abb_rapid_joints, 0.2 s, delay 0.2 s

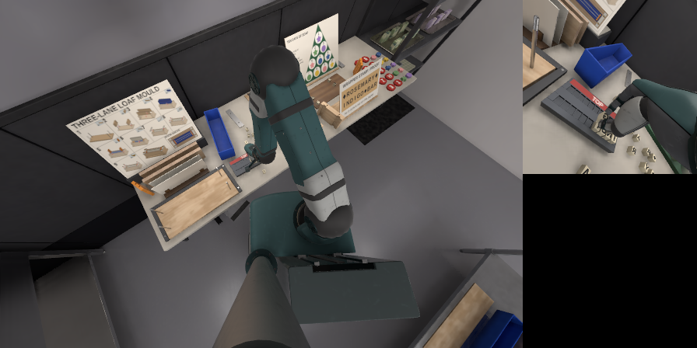R joints -28 49 135 -40 0, 415 203 80, 0 0 -100, 88 47 0, 3, tips 15 34 124, 16 60 125, 7 44 64. Torso joints 827. Base. Head -3 68. Camera -3 171 893, 37 -2 -93, -5 -100 0
MoveAbsJ [-27.6,48.9,134.6,-40.5,-0.3], vmax, fine, tool0;
g_MoveTo 3.2;
Set_thumb [15.0,33.8,124.1];
Set_index [15.9,59.9,125.2];
Set_middle [6.6,44.1,63.6];
Set_torso [826.6];
Set_base [0.0,0.0,0.0];
Set_head [-2.6,68.0];

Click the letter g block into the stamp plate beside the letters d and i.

MoveAbsJ [-28.1,52.2,133.2,-42.6,0.1], vmax, fine, tool0;
g_MoveTo 0.0;
Set_thumb [18.5,65.5,110.1];
Set_index [21.5,30.0,110.3];
Set_middle [6.5,44.1,63.4];
